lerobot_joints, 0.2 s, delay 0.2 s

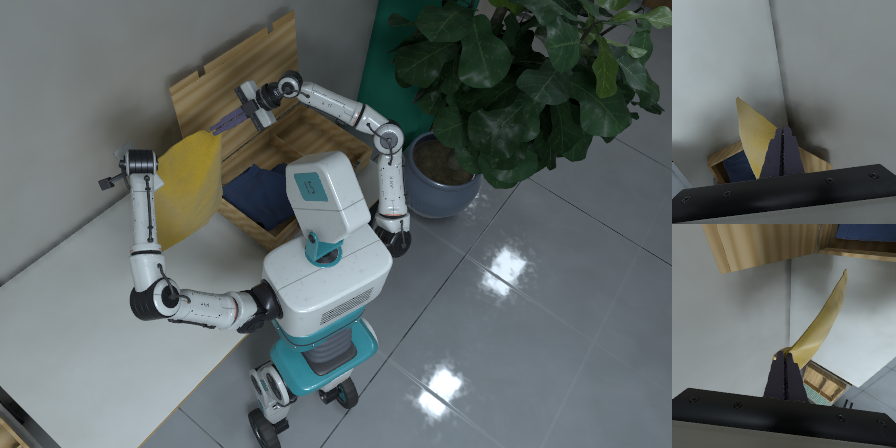R joints 148 11 -123 65 -11 56 106, 519 90 1371, 30 71 -64, -82 -15 -55, 3. L joints -2 137 33 86 131 -79 126, 476 339 1353, 57 -6 -82, 80 28 54, 3. Torso joints 376. Base. Camera -505 532 2528, 42 -40 -82, -54 -83 13
{"right_j1.pos": 147.9, "right_j2.pos": 11.0, "right_j3.pos": -122.5, "right_j4.pos": 65.1, "right_j5.pos": -11.5, "right_j6.pos": 56.3, "right_j7.pos": 106.2, "right_grip.pos": 2, "left_j1.pos": -1.5, "left_j2.pos": 136.7, "left_j3.pos": 32.6, "left_j4.pos": 86.4, "left_j5.pos": 130.6, "left_j6.pos": -79.0, "left_j7.pos": 126.1, "left_grip.pos": 2, "t1.pos": 375.8, "forward.pos": 0.0, "left.pos": 0.0, "turn_left.pos": 0.0}

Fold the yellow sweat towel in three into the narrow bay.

{"right_j1.pos": 148.0, "right_j2.pos": 11.0, "right_j3.pos": -122.6, "right_j4.pos": 65.1, "right_j5.pos": -11.5, "right_j6.pos": 56.2, "right_j7.pos": 106.4, "right_grip.pos": 0, "left_j1.pos": -1.4, "left_j2.pos": 136.7, "left_j3.pos": 32.6, "left_j4.pos": 86.5, "left_j5.pos": 130.6, "left_j6.pos": -78.9, "left_j7.pos": 126.0, "left_grip.pos": 0, "t1.pos": 375.8, "forward.pos": -0.2, "left.pos": 0.1, "turn_left.pos": 0.0}
